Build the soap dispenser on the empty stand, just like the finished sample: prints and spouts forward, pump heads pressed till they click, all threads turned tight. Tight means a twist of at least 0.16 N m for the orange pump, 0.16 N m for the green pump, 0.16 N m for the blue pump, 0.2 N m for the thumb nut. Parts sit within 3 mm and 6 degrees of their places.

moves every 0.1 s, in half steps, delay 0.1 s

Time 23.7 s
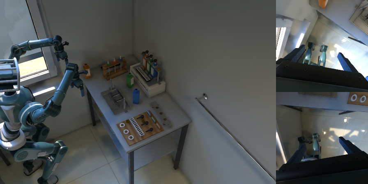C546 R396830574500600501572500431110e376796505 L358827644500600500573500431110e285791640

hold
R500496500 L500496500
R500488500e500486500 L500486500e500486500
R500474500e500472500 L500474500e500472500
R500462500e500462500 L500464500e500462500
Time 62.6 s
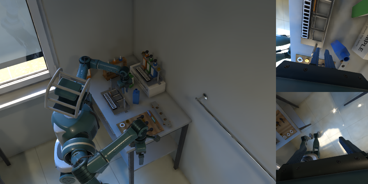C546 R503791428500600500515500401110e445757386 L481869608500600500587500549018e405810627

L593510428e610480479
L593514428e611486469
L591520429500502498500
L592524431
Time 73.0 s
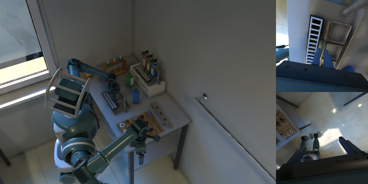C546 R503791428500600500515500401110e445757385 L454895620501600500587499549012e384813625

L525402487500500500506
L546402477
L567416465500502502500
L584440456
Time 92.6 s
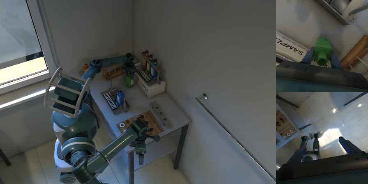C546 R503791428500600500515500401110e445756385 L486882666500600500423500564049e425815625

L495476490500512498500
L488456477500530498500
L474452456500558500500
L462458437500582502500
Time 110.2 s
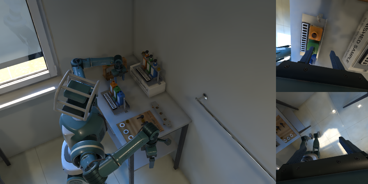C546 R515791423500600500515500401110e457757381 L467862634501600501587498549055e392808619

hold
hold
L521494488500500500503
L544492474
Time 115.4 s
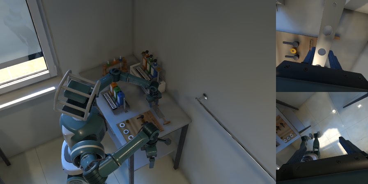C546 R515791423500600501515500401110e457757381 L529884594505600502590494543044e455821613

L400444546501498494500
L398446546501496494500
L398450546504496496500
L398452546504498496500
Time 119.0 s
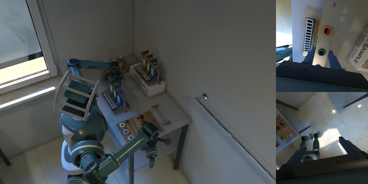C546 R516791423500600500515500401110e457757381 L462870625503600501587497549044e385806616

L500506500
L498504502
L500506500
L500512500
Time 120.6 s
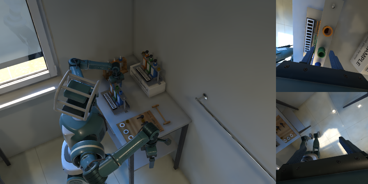C546 R515791423500600500515500401110e457757381 L462871625501600500587499549050e388806617

L500448500
L500468500
hold
hold
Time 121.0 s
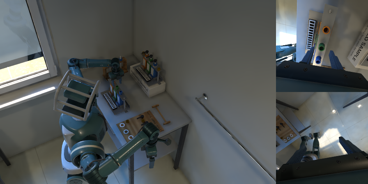C546 R515791423500600500515500401110e457757381 L462862625501600500587499549050e387806617

L500500500
B499500500
B491497500
B476493500
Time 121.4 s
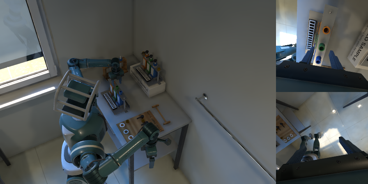C546 R515791423500600500515500401110e457757381 L462862625501600500587499549050e387806617

B462489500
B454487500
B456487500
B465490500
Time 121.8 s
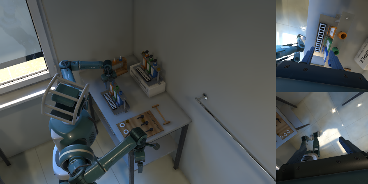C546 R499791416500600500515500401110e444757375 L446862617501600500587499549050e373806610

B481495500
hold
hold
hold
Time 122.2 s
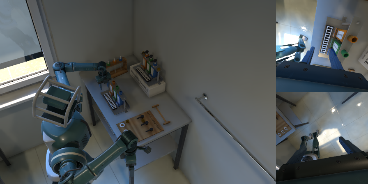C546 R493791413500600500515500401110e434757370 L439862614501600500587499549050e364806606

hold
hold
hold
L502500498
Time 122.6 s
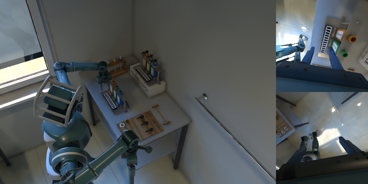C546 R493791413500600500515500401110e435757371 L439862614501600500587499549050e364806606

L510496481500504500500
L522494460500510500500
L538508436500518500500
L548526417500522500500
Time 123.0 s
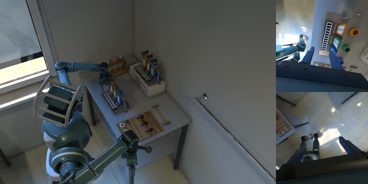C546 R493791413500600500515500401110e434757371 L444862606501600500591499542050e368807608

L551540409500522500500
L551544407500522500500
L551546409500524500500
L551548411500524500500
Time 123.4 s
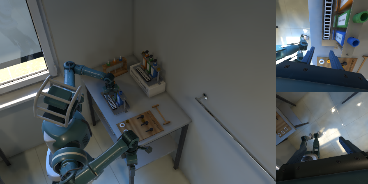C546 R493791413500600500515500401110e434757371 L454870589501600500596499528050e380809611

L549552411498522500500
L550556413498522500500
L548558415500522498500e599532488
L546558419500520498500
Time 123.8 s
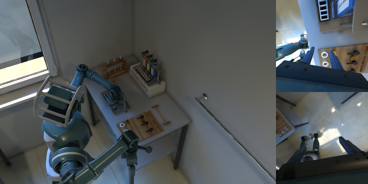C546 R493791413500600500515500401110e434757371 L466883567500600500600500509050e406818611

L539554432500516498500
L529550449500512500500
L517536470500508500500
L507524485
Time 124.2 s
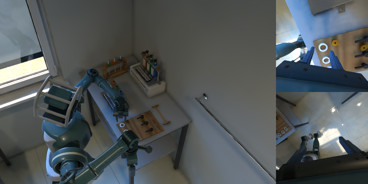C546 R493791413500600500515500401110e434757371 L473893556500600500600500500050e419824608

L502516496
L500510500
L500504500
hold
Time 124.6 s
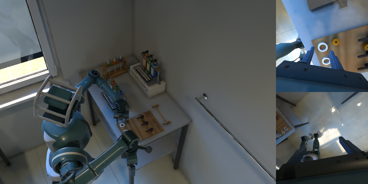C546 R493791413500600500515500401110e434757371 L473896555500600500600500499050e421826607

hold
hold
hold
L502520504500502500500
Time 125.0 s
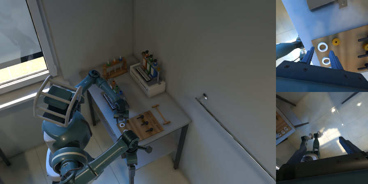C546 R493791413500600500515500401110e434757371 L473896555500600500600500499050e421826607

L505538506
L504538504
L502528500
L500516500
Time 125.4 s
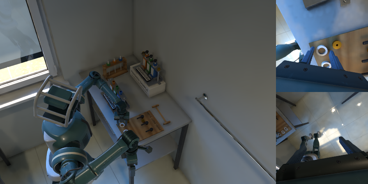C546 R493791413500600500515500401110e434757371 L474903555500600500600500498050e422828606

hold
hold
L500498500498500500481
hold
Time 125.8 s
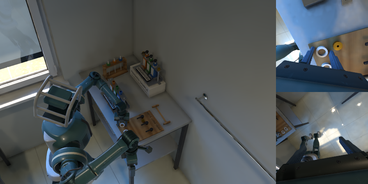C546 R493791413500600500515500401110e434757371 L474904556500600500600500498050e422829606

L500500500500500500500
hold
hold
hold
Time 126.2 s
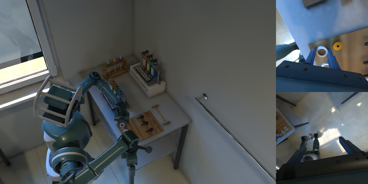C546 R493791413500600500515500401110e434757371 L474904556500600500600500498037e421828606

hold
hold
L500472500
L499442506
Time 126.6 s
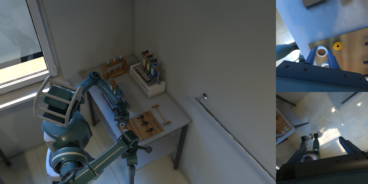C546 R493791413500600500515500401110e434757371 L474903555500600500600500498037e421828606

L494418525502500498500
L490406545
L484408566502500496500
L482418580504500496500
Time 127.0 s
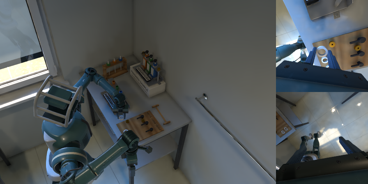C546 R493791413500600500515500401110e434757371 L472885562502600500600498498037e415822609

L479432591504500496500
L477440597504500496500
L476448603503500494500
L474456605503500494500
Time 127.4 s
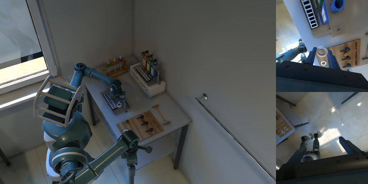C546 R493791413500600501515500401110e434757371 L467870582506600503600494498037e398814613

L474462607505500493500
L475466609505500493500
L475472611505500493500
L473478613505498493500
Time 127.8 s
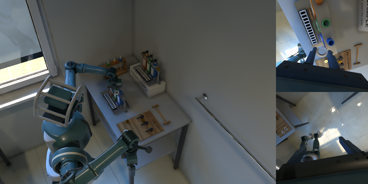C546 R493791413500600501515500401110e434757371 L462862606512599505599488497037e382809612

L473484613505498493500e461500494
L475492609503500494500
L477504597503500494500
L480514578504500496500
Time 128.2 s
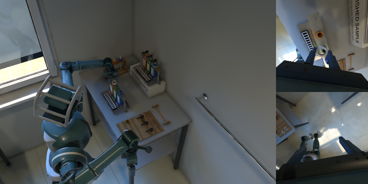C546 R493791413500600501515500401110e434757371 L455860632517598508599483498037e373808610

L489518547504500498500
L496520520
L499518506502500500500
L500510502
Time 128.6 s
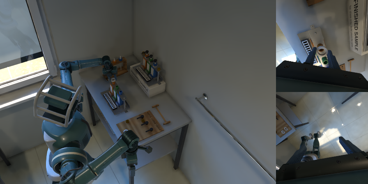C546 R493791413500600501515500401110e434757371 L454864639518598510598482497037e373808609

L500504500
hold
hold
hold
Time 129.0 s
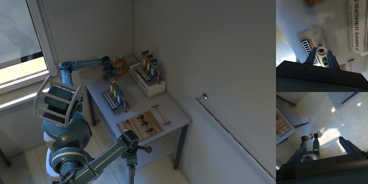C546 R493791413500600500515500401110e434757371 L454864639518598510598482497037e373808609

hold
L498506498
L498510496
L498510498
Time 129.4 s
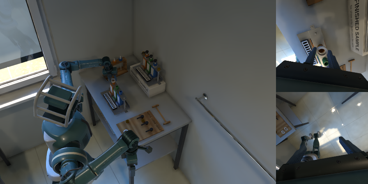C546 R493791413500600500515500401110e434757371 L454865639518598510598482497037e372808609

L500508500
L502506502
L504504502
L504504502
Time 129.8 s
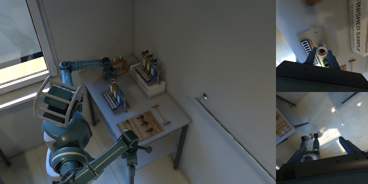C546 R493791413500600500515500401110e434757371 L454867639518598510598482497037e373808609

L502504502
L500506500496500504500
L500506500493500511500
L500506500492500517500
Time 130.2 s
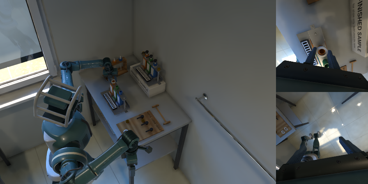C546 R493791413500600500515500401110e434757371 L454868639516598508599484498037e374808610

L500508500490500519500
L500508500490500517500
L500510500491500515500
L500518500
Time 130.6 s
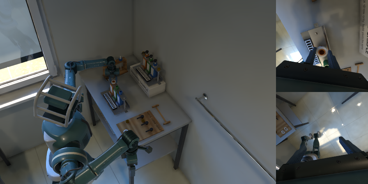C546 R493791413500600500515500401110e434757371 L454869639503600501600497498037e381810611

L500524500500500504500
L498518500
hold
hold
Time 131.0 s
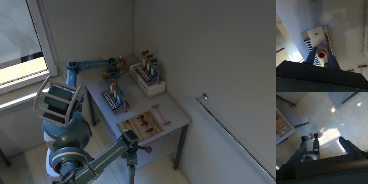C546 R493791413500600500515500401110e434757371 L454873639500600500600500498037e384810612

L500500500500500500510
L500500500500500500507
hold
hold
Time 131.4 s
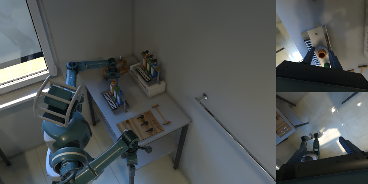C546 R493791413500600500515500401110e434757371 L454873639500600500600500498044e384811612

L500496500
L500472500
L501448494
L509442469
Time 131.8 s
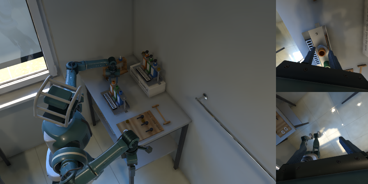C546 R493791413500600500515500401110e434757371 L454869639500600500600500498044e384810612

L518452438
L525474411
L530496393498500500506
L531512386
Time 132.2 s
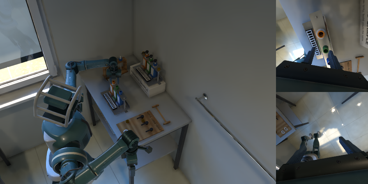C546 R493791413500600500515500401110e434757371 L459861621500600500600500498044e384810612

L533520386
L533526386
L531530388
L529534391
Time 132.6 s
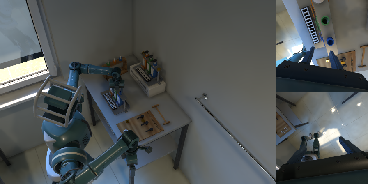C546 R493791413500600500515500401110e434757371 L465865599500600500600500498050e390811613

L529536391e564512500
L529540391e572512495
L532540392
L530544393
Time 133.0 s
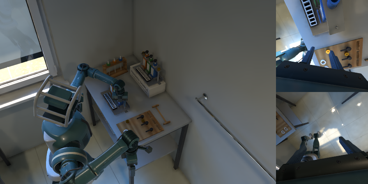C546 R493791413500600500515500401110e434757371 L472874575500600500600500498050e404814612

L528548395
L528552397
L526554401
L522554415
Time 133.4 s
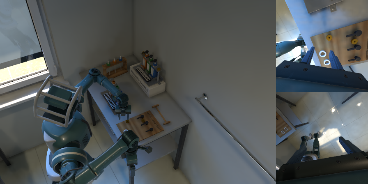C546 R493791413500600500515500401110e434757371 L478884552500600500600500498050e423822607

L518550436
L512540461
L506526481
L501516494
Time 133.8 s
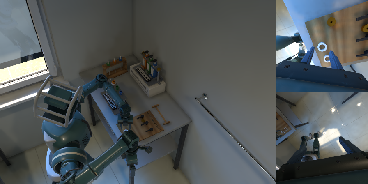C546 R493791413500600500515500401110e434757371 L481894540500600500600500498050e435829599

L500510498
hold
L500502500
hold
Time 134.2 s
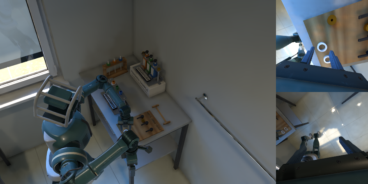C546 R493791413500600500515500401110e434757371 L482896540500600500600500498050e435830598

hold
hold
L500520504
L500538504
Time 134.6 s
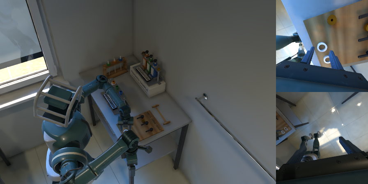C546 R493791413500600500515500401110e434757371 L482896540500600500600500498050e435830598

L500538502e502508496
L498528500
L500514500
hold
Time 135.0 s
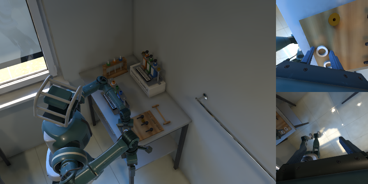C546 R493791413500600500515500401110e434757371 L481904540500600500600500498050e435833598

hold
L500500500500500500481
hold
hold
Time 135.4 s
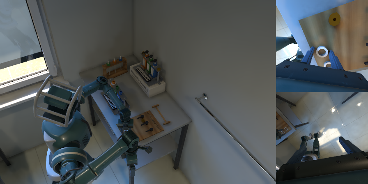C546 R493791413500600500515500401110e434757371 L482904540500600500600500498050e435833598

hold
hold
hold
hold
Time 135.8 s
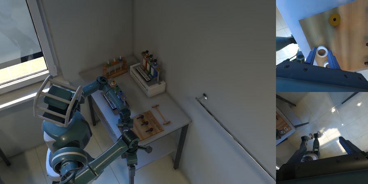C546 R493791413500600500515500401110e434757371 L482904540500600500600500498037e435833598

hold
L499470508
L496438519
L491420547502498498500
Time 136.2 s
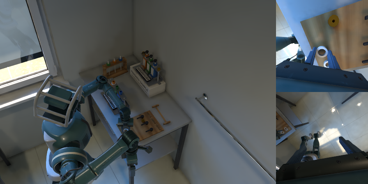C546 R493791413500600500515500401110e434757371 L481900541501600500600499498037e435831598

L483416574504498496500
L479422593503500494500
L476432599503502494500
L474438605504500496500
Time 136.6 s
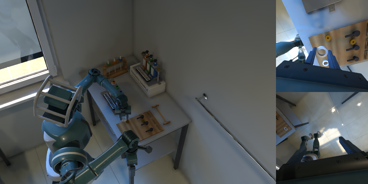C546 R493791413500600501515500401110e434757371 L477881561505600502600495498037e417820609

L474442607506500495500
L475448609505500493500
L475452611505500493500
L473458613503500494500
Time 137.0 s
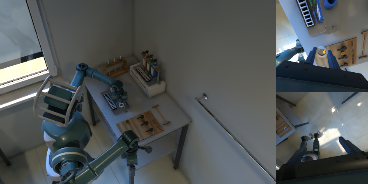C546 R493791413500600501515500401110e434757371 L471869584510599505600490498037e397813613

L473460615503500494500
L473464617505500491500
L473472617505500491500
L474484607505500493500
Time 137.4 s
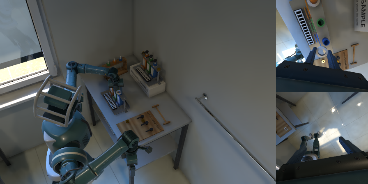C546 R493791413500600501515500401110e434757371 L465861610516598507599484498037e381809611

L477496591504500496500e467498495
L486510560504500496500e482504498
L493518531
L497516512
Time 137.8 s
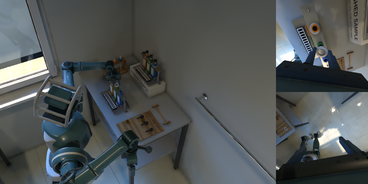C546 R493791413500600500515500401110e434757371 L462862623519598509598482497037e377809611

L498512502
hold
hold
hold
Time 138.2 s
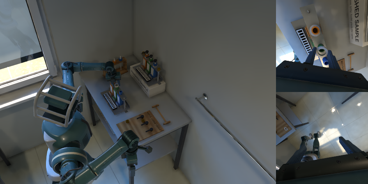C546 R493791413500600500515500401110e434757371 L461864624519598510598481497037e376809610

hold
hold
L500506500
L500510502500498500500
